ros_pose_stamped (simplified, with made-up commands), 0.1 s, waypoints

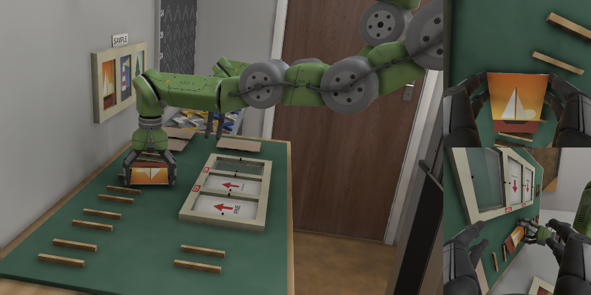R 533 -217 139, 0 86 -52, 0 52 86, 107, tips 18 -61 147, 18 61 147, -18 61 146, -18 -61 146. L 657 6 29, 0 0 -100, 95 32 0, 96, tips 18 57 147, 18 -55 147, -18 -56 147, -18 56 147. Base. Camera 352 924 489, 12 -93 -35, -99 -15 7
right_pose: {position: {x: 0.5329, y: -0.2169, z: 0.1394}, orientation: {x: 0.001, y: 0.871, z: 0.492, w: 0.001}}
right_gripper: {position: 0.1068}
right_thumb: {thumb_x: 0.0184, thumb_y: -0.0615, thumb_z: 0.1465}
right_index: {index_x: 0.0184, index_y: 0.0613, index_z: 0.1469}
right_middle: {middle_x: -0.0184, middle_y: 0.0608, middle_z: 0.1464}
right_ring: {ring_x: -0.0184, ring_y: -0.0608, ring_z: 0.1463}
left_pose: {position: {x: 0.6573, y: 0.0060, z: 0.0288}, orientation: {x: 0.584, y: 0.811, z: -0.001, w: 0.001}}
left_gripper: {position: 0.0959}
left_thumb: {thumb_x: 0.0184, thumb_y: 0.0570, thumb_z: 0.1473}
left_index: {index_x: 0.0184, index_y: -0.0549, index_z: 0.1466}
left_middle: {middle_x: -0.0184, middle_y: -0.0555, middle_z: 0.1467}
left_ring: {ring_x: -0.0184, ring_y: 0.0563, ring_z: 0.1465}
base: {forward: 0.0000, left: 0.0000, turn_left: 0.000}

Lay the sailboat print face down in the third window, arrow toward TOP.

right_pose: {position: {x: 0.5334, y: -0.2176, z: 0.1394}, orientation: {x: 0.001, y: 0.871, z: 0.492, w: 0.000}}
right_gripper: {position: 0.1075}
right_thumb: {thumb_x: 0.0184, thumb_y: -0.0614, thumb_z: 0.1466}
right_index: {index_x: 0.0184, index_y: 0.0620, index_z: 0.1466}
right_middle: {middle_x: -0.0184, middle_y: 0.0612, middle_z: 0.1465}
right_ring: {ring_x: -0.0184, ring_y: -0.0611, ring_z: 0.1463}
left_pose: {position: {x: 0.6569, y: 0.0057, z: 0.0318}, orientation: {x: 0.584, y: 0.811, z: -0.001, w: 0.001}}
left_gripper: {position: 0.0809}
left_thumb: {thumb_x: 0.0184, thumb_y: 0.0537, thumb_z: 0.1473}
left_index: {index_x: 0.0184, index_y: -0.0476, index_z: 0.1472}
left_middle: {middle_x: -0.0184, middle_y: -0.0484, middle_z: 0.1473}
left_ring: {ring_x: -0.0184, ring_y: 0.0485, ring_z: 0.1473}
base: {forward: 0.0007, left: -0.0002, turn_left: 0.000}
